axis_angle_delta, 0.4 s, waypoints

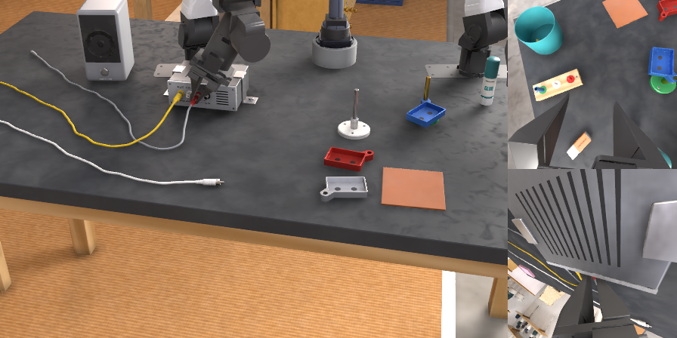R 265 -283 39, 14 -51 -85, 17 86 -48, 10. L 320 330 97, 51 -23 -83, -65 -73 -20, 75. Camera 1470 -117 650, -84 -4 -54, -4 100 -1

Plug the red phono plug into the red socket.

right position: 1.4 0.1 -0.1; rotation: -0.10 -1.00 0.03 3.7; gripper: 2.4
left position: 0.0 0.0 0.0
